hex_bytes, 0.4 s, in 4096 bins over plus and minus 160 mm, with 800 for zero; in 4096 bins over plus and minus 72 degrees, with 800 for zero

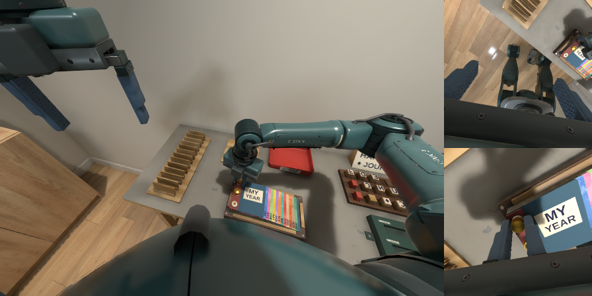R 62 448 271, 0 100 0, 85 0 -53, 19. L -184 132 189, 0 100 0, 99 0 14, 110. Base. Head -8 47. Camera 532, 0 73 69, 100 0 0

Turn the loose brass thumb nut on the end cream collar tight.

7FF7FB8027FF803CF5E5E800800800800800800000800800800800800
